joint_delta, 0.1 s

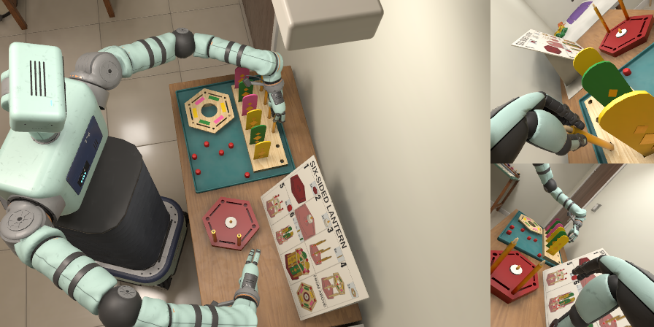R joints 100 47 -127 57 -141 -73 -87, 584 -160 200, -3 32 -95, 7 94 32, 81, tips 13 -10 103, 18 89 104, 3 90 105. L joints 41 59 -23 74 112 -80 -22, 557 368 132, 0 0 -100, -64 77 0, 6, tips 13 -29 105, 20 -47 106, 5 -49 105. Torso joints 270. Base. Camera 601 -368 1439, -7 38 -92, 97 23 2

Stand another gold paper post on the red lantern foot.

Ri500500500 L519511496512511483527494t500497499i500502500m500501500 B500500500
